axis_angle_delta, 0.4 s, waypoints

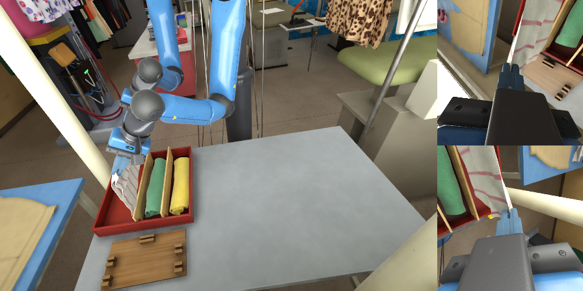R 470 42 298, 55 -32 -77, 67 -38 64, 2. L 582 241 298, 55 -32 -77, -67 38 -64, 3. Base. Camera 599 762 708, -44 -61 -66, -74 66 -12

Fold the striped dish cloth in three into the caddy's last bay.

right position: -0.1 0.0 0.0; rotation: -0.11 -0.80 -0.58 0.1; gripper: 0.0
left position: -0.1 0.0 0.1; rotation: 0.01 -1.00 -0.02 0.1; gripper: 0.6
base: 0.8 -0.6 -5.6
